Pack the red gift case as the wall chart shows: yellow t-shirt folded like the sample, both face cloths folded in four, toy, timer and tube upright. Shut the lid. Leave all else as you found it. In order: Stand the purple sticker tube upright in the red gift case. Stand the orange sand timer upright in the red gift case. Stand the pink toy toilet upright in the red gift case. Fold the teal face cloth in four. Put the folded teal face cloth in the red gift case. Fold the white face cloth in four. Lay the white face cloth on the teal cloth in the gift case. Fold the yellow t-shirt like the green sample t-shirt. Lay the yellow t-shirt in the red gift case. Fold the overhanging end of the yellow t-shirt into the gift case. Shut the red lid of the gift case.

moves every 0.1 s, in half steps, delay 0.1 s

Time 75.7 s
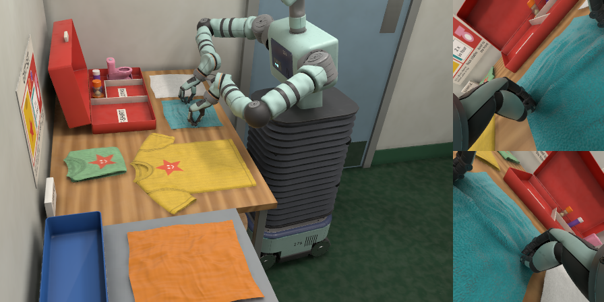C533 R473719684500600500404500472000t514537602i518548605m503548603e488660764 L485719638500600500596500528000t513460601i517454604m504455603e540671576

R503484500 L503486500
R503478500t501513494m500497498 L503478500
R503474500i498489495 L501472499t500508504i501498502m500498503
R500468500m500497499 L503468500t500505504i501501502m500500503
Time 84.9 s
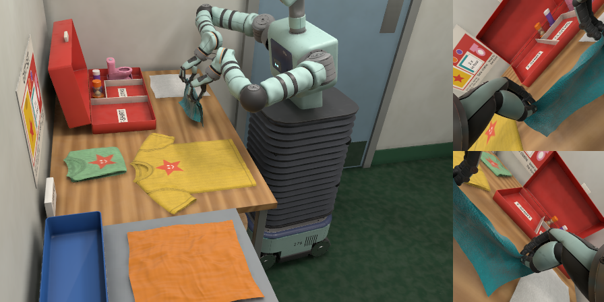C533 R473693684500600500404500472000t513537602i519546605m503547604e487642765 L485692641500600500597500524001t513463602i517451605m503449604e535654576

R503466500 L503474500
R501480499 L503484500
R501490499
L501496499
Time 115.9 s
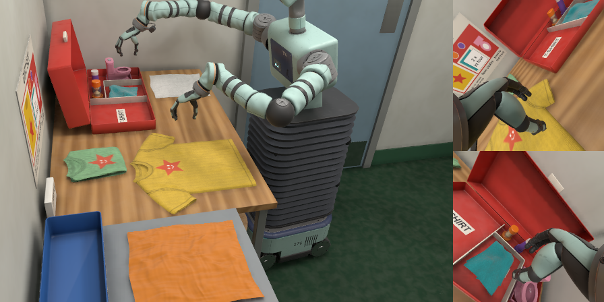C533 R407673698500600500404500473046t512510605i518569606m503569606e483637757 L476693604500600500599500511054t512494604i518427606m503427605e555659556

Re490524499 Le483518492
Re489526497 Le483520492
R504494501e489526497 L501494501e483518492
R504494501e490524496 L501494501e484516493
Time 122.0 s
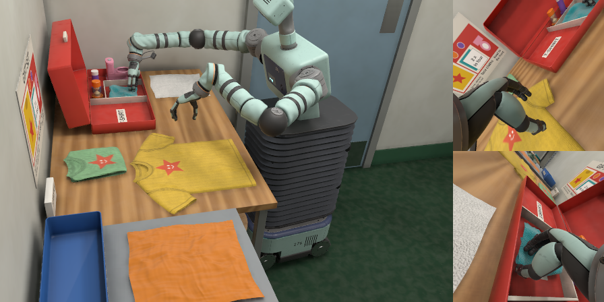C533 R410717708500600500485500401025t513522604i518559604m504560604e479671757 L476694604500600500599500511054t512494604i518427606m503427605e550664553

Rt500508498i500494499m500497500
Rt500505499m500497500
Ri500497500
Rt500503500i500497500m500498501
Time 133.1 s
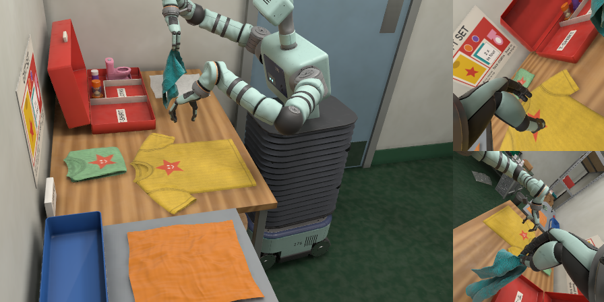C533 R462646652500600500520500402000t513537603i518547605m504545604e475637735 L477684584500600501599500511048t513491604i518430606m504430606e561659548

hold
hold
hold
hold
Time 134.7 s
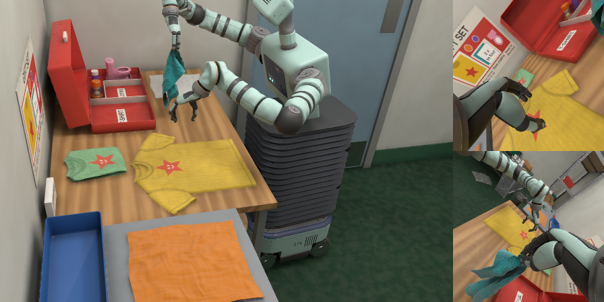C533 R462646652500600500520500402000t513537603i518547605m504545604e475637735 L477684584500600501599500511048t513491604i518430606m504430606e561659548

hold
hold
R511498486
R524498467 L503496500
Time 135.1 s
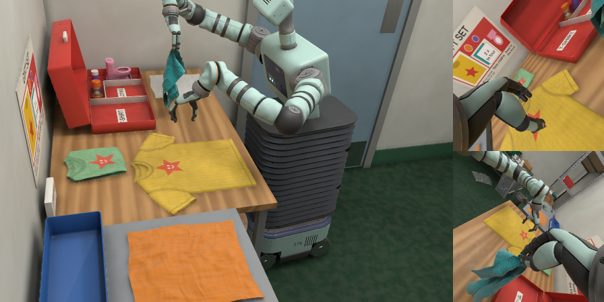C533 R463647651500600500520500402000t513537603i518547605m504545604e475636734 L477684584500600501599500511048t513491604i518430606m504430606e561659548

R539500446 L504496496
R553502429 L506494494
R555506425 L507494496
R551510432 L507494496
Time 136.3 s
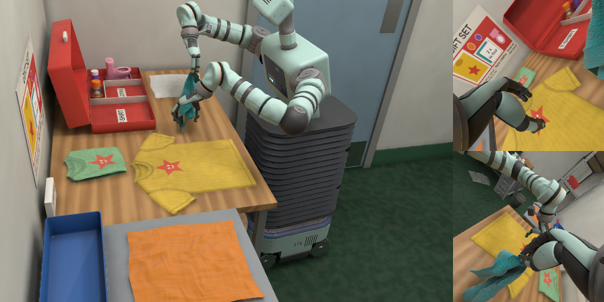C533 R482658624500600500520500402000t513537603i518547605m504545604e475639715 L480683580500600501599500511048t513491604i518430606m504430606e565658546

R490542541 L506494497
R489544545 L504494496
R490544544500502500500 L504494496
R490540541 L507494496
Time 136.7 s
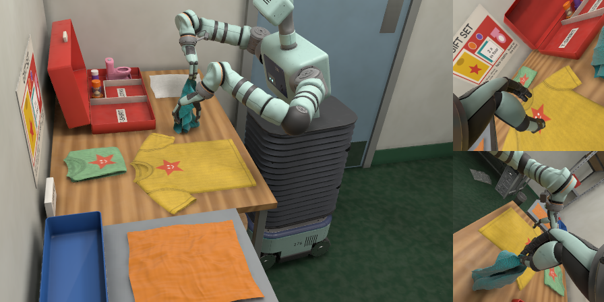C533 R479668633500600500519500402000t513537603i518547605m504545604e473646725 L480682578500600501599500511048t513491604i518430606m504430606e567657546

R489538540503504500500 L507494496
R490538538503508500500 L507494496
R492538540500508500500 L507494496
R492536540500506500500 L506494497
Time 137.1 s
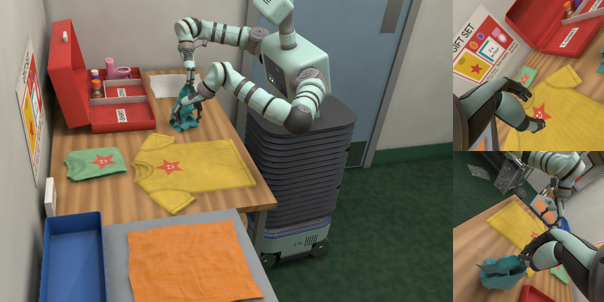C533 R477678641500600500514500401000t513537603i518547605m504545604e472652734 L481681577500600501599500511048t513491604i518430606m504430606e568657545

R490536538500506500500 L506494497
R490536538500508500500 L506494494
R490536541500508500500 L506494494
R490536541500508500500 L506494494
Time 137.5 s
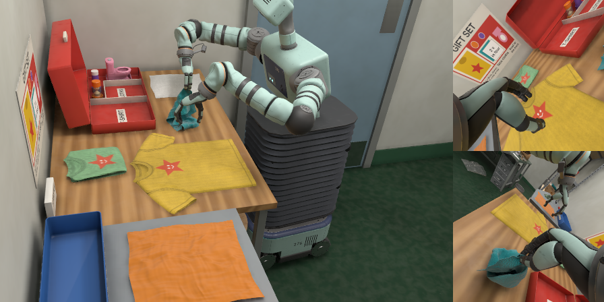C533 R474686650500600500509500400000t513537603i518547605m504545604e474657744 L482681575500600501599500511048t513491604i518430606m504430606e570656545

R489536540500506500500 L507494496
R489536540501506499500 L507494496
R490534541501508499500 L506494494
R492534540501510501500 L504494496
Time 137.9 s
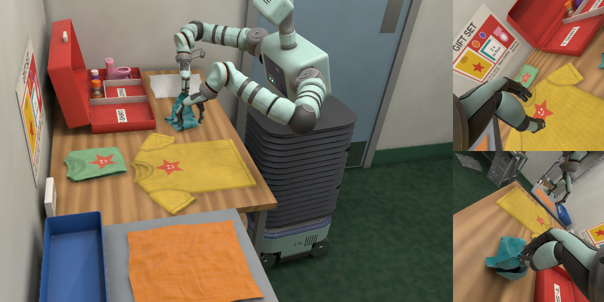C533 R472695658501600500503500400000t513537603i518547605m504545604e477661754 L483680574500600501599500511048t513491604i518430606m504430606e571656544

R490536541501512501500 L506494497
R490536541500514500500 L507494496
R490534541500514500500 L507494496
R489532540500514500500 L506494494
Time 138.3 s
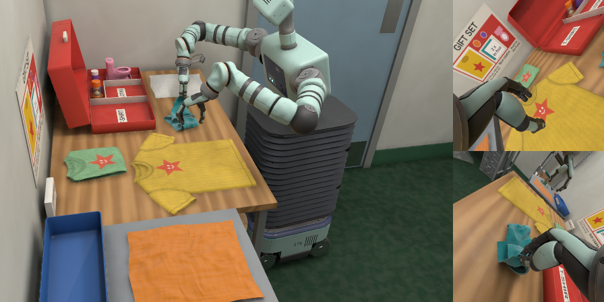C533 R469703667500600500493500400000t513536603i518547605m504545604e481663763 L484680573500600501599500511048t513491604i518430606m504430606e572656544

R489534540500516500500 L506494494
R490534541500516500500 L506496494
R492532540500514500500 L507496496
R492528537500512500500m500497499 L507494496
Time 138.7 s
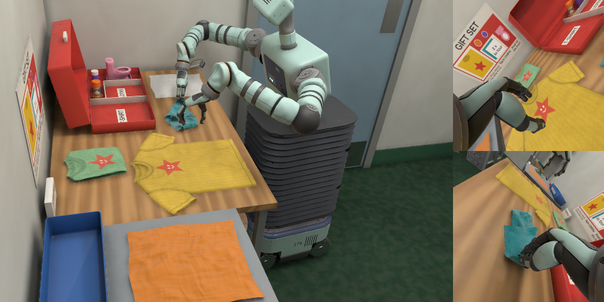C533 R467712676500600500482500402000t513536603i518547605m504545604e486664771 L485679571500600501599500511048t513491604i518430606m504430606e574655544

R494520528500510500500 L504494496
R496512518501506501500 L503496497
Rt501510496i499491497
R500500503
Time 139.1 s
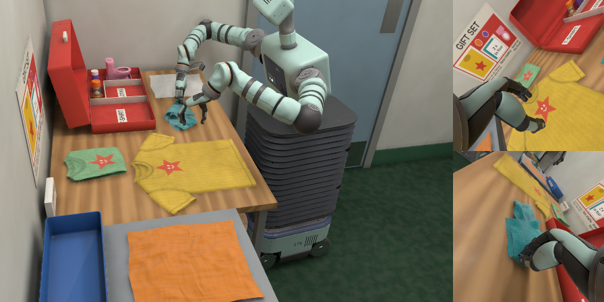C533 R465715680500600500477500403000t513536603i518547605m503545604e488665774 L486679571500600501599500511048t513491604i518430606m504430606e574655544

R501498501
hold
Ri499491496
hold
R501498499
R501498499500502500500
hold
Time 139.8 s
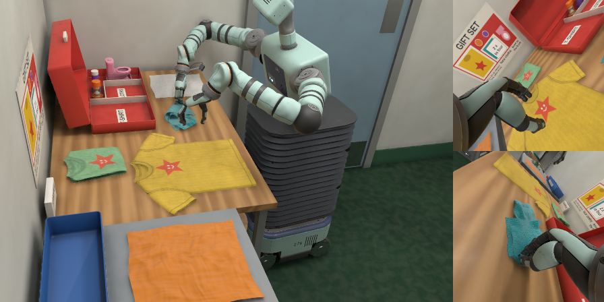C533 R465715680500600501476501403000t513536603i518547605m503545604e488665774 L485679571500600501599500511048t513491604i518430606m504430606e574655544

hold
L501500513500504500500m500501500
L499506530500512500500t500499500
L496514552500522500500i500501500
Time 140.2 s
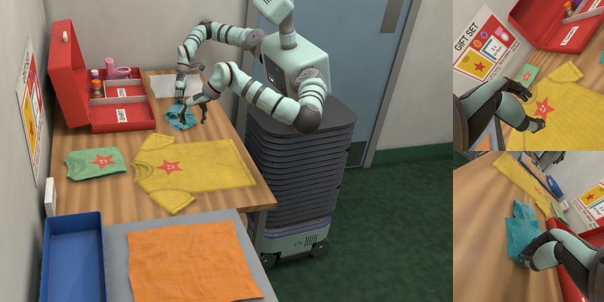C533 R465715680500600501476501403000t513536603i518547605m503545604e488665774 L485680574500600501600499506048t513491604i518430606m504430606e573656544

L495522568500530500500m500502500
L493526575500534500500t500496500i500502500
L492528576501536501500t500499500
L493530572501536501500t500496500i500503500m500502500
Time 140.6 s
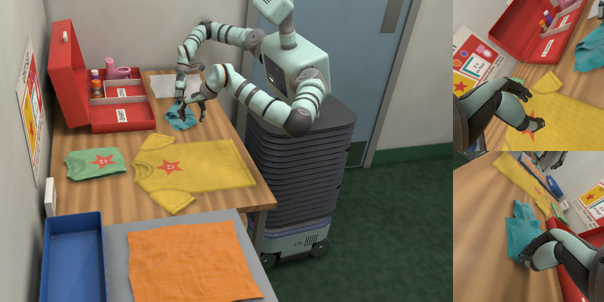C533 R465715680500600501476501403000t513536603i518547605m503545604e488665774 L483686590501600500598499481044t513488604i518432606m504432606e566661546

L493530569500538500500t499500500i500500499m500501500
L492532565500538500500t499500500i500501500
L493534561501536501500t500501500m500501500
L495536557501536501500
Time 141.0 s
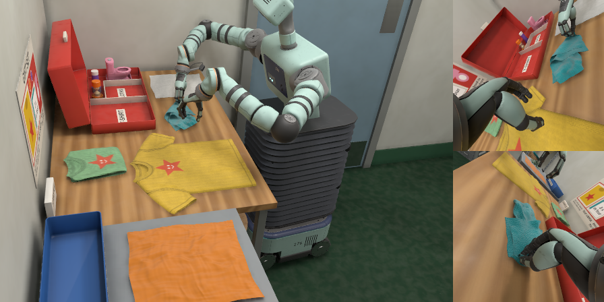C533 R465715680500600501476501403000t513536603i518547605m503545604e488665774 L481694604500600500589500454042t512488604i518433605m504433606e558669550

L493536552500536500500
L492536548500536500500t500499500i500501500e466546528
L490536544501536501500
L492538540501530501500
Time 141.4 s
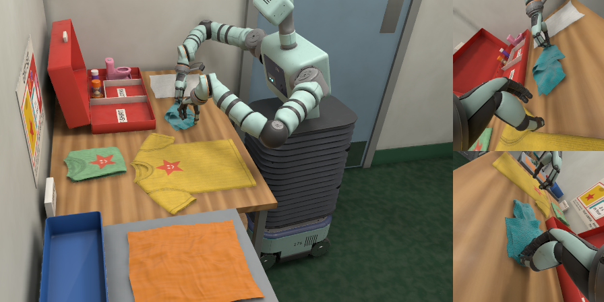C533 R465715680500600501476501403000t513536603i518547605m503545604e488665774 L479703615500600500573500431041t513488604i518434605m504434606e551678555

L495540537500522500500
L495540531500518500500
L494538525500514500500
L496530518500510500500
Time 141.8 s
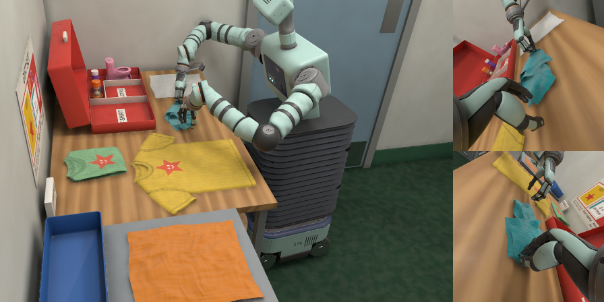C533 R465715680500600501476501403000t513536603i518547605m503545604e488665774 L478711621501600500563500422041t513487604i518434605m504434606e548683559

L499518510500508500500
L501506504
hold
hold
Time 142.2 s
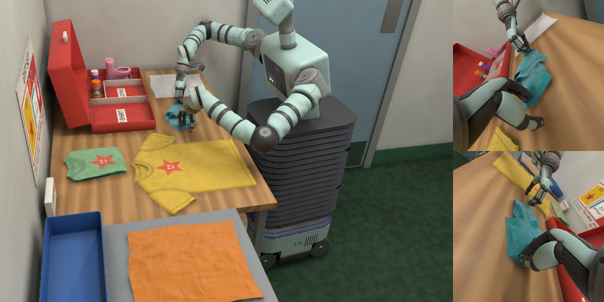C533 R465715680500600501476501403000t513536603i518547605m503545604e488665774 L477715624501600500559500419041t513487604i518434605m504434606e546686562

hold
hold
hold
L501498499
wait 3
L503498500
L503500500
L501504499
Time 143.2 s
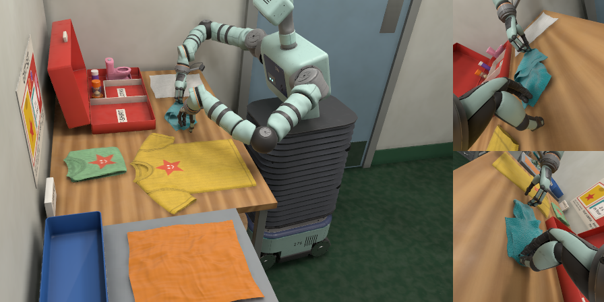C533 R465715680500600501476501403000t513536603i518547605m503545604e488665774 L477716623501600500559500419041t513487604i518434605m504434606e546687562

L501508499
L503510500497500500500
L503508500
L503506500
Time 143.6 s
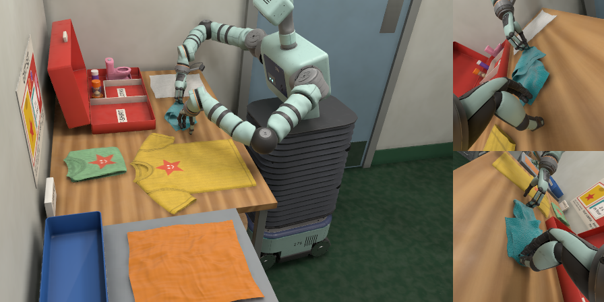C533 R465715680500600501476501403000t513536603i518547605m503545604e488665774 L477718623501600499559498419041t513487604i518434605m504434606e547688562

L503504500
Lm500501500
hold
hold
R501496499 L504502496
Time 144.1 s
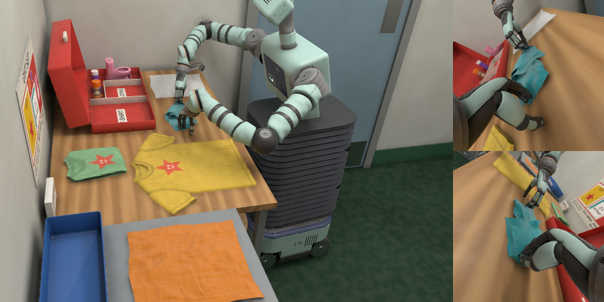C533 R465715680500600501476501403000t513536603i518547605m503545604e488665774 L477718623501600499559499419041t513487604i518434605m503434605e547688562

L507502493
L510500490
L513500484
L514502480
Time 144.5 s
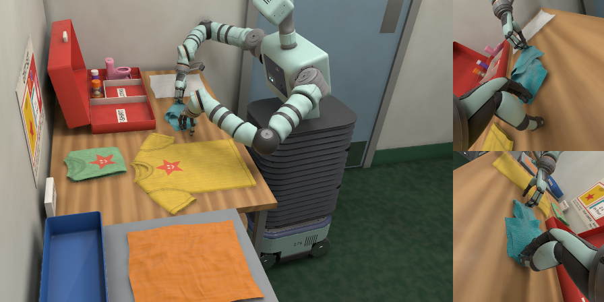C533 R465715680500600501476501403000t513536603i518547605m503545604e488665773 L478719621501600499559499419041t513487604i518434605m504434605e549688561

L514500480499500499500
L514500480
L515502482i500501500
L515502482
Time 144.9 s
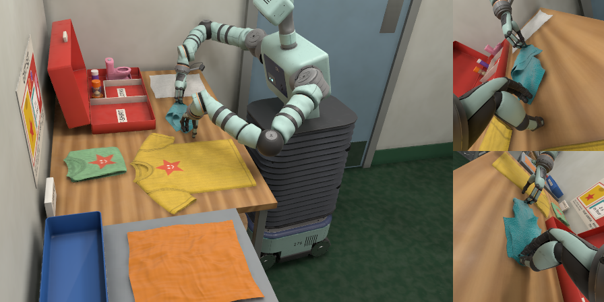C533 R465715680500600501476501403000t513536603i518547605m503545604e488665773 L481719617501600499559499419041t513487604i518434605m504434605e552688558

L513502482
L510502487i500502499m500502500
L507502490
hold
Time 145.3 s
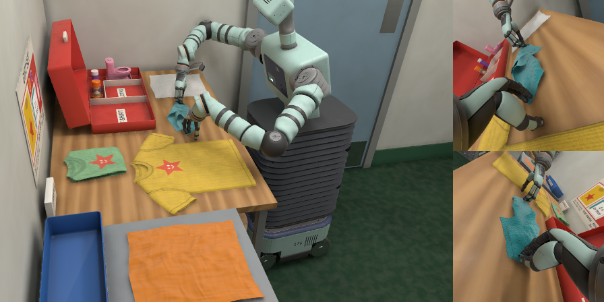C533 R465715680500600501476501403000t513536603i518547605m503545604e488665773 L482719615501600499559499419041t513487604i518435605m504434605e554687557

L504500496
Li500499501
hold
Lt500499500m500501500
L503496500m500502500
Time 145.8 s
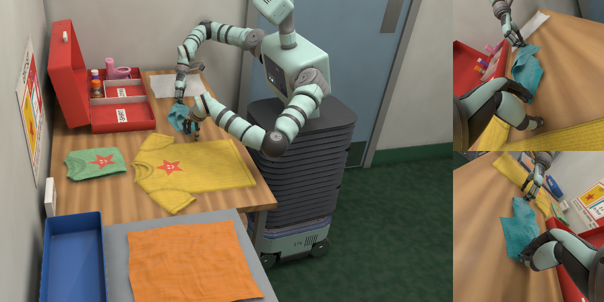C533 R465715680500600501476501403000t513536603i518547605m503545604e488665773 L483718615501600499559499419041t513487604i518435605m504433605e555687556

L503490500500504500500i500501500m500501500
L500482503501508501500i500501500m500502500
L499476504501510501500m500501500
L494482509503516500500t500499500
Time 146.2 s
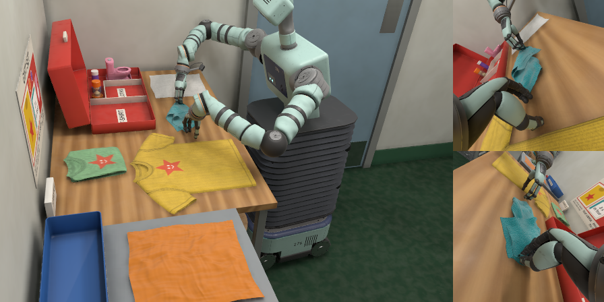C533 R465715680500600501476501403000t513536603i518547605m503545604e488665773 L482716615500600499555499416039t513487604i518435605m504435605e553686556

L492492514503522500500i500501500
L489498517500526500500t500495500i500504500m500501500
L487498518499526501500t500499500i500501500m499500500
L492498514500522500500m500501500
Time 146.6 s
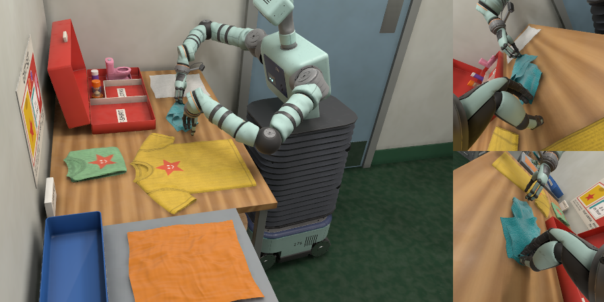C533 R465715680500600501476501403000t513536603i518547605m503545604e488665773 L479715618500600500538500408035t513484605i518438605m504436605e548686560

L497500506500516500500
L501504501
L503506500497502500500
L503510500
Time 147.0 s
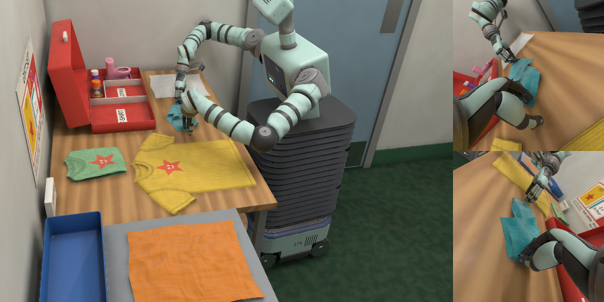C533 R465715680500600501476501403000t513536603i518547605m503545604e488665773 L479716619501600499531499405036t513485605i518437606m504436605e546686562

L501512501
L501508501
L503504500
hold
